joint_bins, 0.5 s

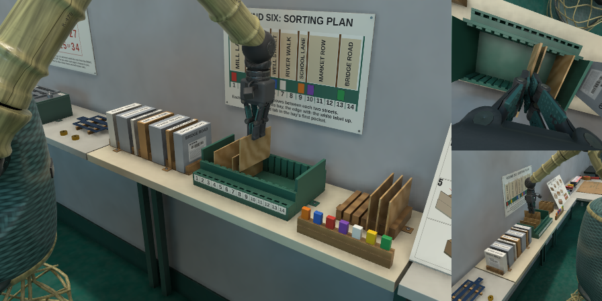R joints 144 -7 22 95 -10 -52 -2, 731 32 159, -4 -3 -100, -51 86 0, 3. Torso joints 510. Base. Camera 294 -976 585, 30 87 -40, 94 -33 -3

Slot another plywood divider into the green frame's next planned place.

124 128 126 141 126 155 129 0 128 128 128 128
